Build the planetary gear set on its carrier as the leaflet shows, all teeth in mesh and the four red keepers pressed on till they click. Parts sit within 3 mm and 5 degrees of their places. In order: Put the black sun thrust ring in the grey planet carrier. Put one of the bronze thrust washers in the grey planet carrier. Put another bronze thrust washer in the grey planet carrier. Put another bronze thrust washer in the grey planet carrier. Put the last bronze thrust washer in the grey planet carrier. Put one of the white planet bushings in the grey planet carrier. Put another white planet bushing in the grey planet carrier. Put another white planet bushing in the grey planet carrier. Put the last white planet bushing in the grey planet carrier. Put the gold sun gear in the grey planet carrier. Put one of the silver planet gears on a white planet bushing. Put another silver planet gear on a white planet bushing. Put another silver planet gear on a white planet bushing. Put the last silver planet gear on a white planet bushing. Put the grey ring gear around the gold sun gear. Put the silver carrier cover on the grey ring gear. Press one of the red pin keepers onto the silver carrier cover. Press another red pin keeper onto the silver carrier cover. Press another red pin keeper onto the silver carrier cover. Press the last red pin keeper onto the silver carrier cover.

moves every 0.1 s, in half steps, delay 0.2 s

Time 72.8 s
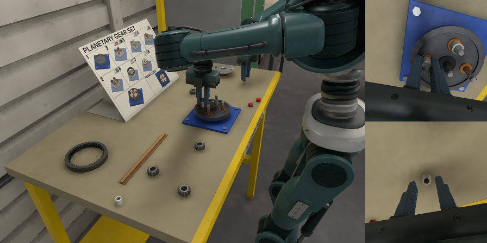C533 R568635535500600500555500583032e631554566 L517631476500600500590500456015e497555406

R502524499
R500518500
R500512500500500500475 L500498500
L500488500e497486499
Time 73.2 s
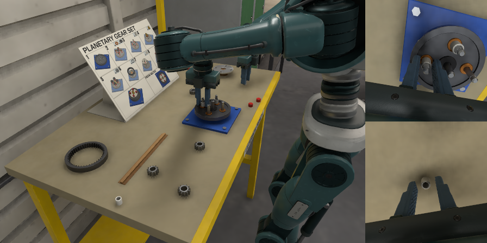C533 R569640535500600500555500583032e630556565 L517631476500600500590500456022e497555406

R500502500 L499474498
L497456495
L492448488
L482452473
